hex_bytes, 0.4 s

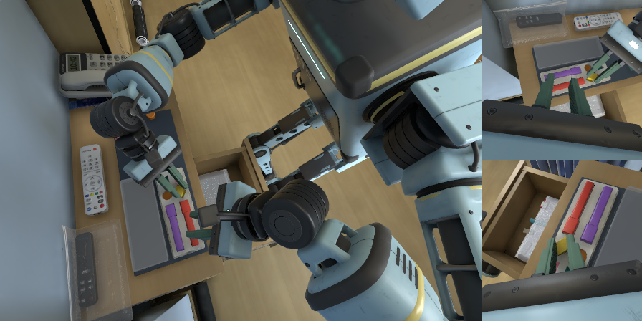R -72 557 198, 53 76 -38, -58 -1 -82, 18. L -21 454 93, -64 76 6, 10 0 100, 25. Base. Camera 721, 12 88 45, 99 -14 0

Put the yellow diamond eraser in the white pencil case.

7D27EA85280C8017F3E04800800800800800800C65800800800
